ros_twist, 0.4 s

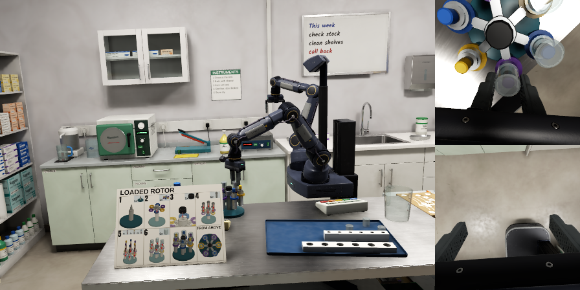R 170 -494 422, 1 -28 -96, -100 -4 0, 110. L 538 343 145, 0 0 -100, 59 -81 0, 31. Base. Camera 662 2105 690, -2 -98 -19, -100 3 -4

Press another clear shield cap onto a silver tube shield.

right_twist: {linear: {x: -0.001, y: -0.001, z: 0.000}, angular: {x: 0.00, y: 0.00, z: 0.00}}
right_gripper: {position: 0.110}
left_twist: {linear: {x: 0.003, y: -0.003, z: -0.018}, angular: {x: 0.00, y: 0.00, z: 0.00}}
left_gripper: {position: 0.000}
cmd_vel: {linear: {x: 0.000, y: 0.000}, angular: {z: 0.000}}
